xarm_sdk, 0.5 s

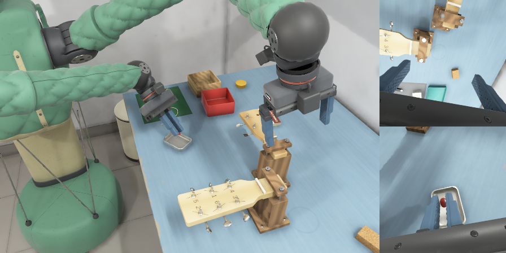R 535 437 52, 65 31 -70, 43 -90 0, 12. L 884 557 273, 3 20 -98, 15 97 20, 110. Camera 1218 174 675, -70 32 -64, 43 90 -3
right.set_servo_cartesian([534.8, 437.5, 52.4, 179.8, -45.8, 25.7])
right.set_gripper_position(93)
left.set_servo_cartesian([884.2, 557.4, 273.1, 168.4, 0.1, 170.9])
left.set_gripper_position(850)

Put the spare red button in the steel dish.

right.set_servo_cartesian([538.5, 437.4, 29.0, 179.8, -45.8, 25.7])
right.set_gripper_position(71)
left.set_servo_cartesian([884.3, 557.4, 272.9, 168.4, 0.1, 170.9])
